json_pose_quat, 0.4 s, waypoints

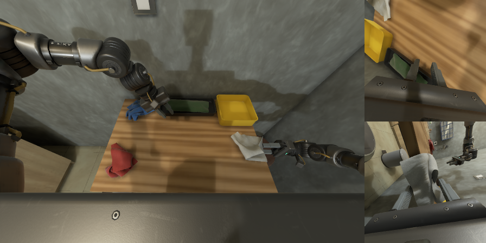R 377 -415 -8, 6 99 -10, 1 10 99, 68. L 476 68 160, -1 -43 -90, -24 88 -41, 30. Base. Head 0 55. Camera 122 0 602, 57 0 -82, 0 -100 0
{"right": {"position": [0.377, -0.415, -0.008], "rotation": [0.021, 0.024, 0.741, 0.670], "gripper": 0.068}, "left": {"position": [0.476, 0.068, 0.160], "rotation": [0.031, 0.119, -0.968, 0.217], "gripper": 0.030}, "base": [0.000, 0.000, 0.000], "head": [0.001, 0.961]}

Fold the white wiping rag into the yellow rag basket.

{"right": {"position": [0.376, -0.425, 0.003], "rotation": [0.021, 0.025, 0.742, 0.670], "gripper": 0.046}, "left": {"position": [0.476, 0.067, 0.160]}}
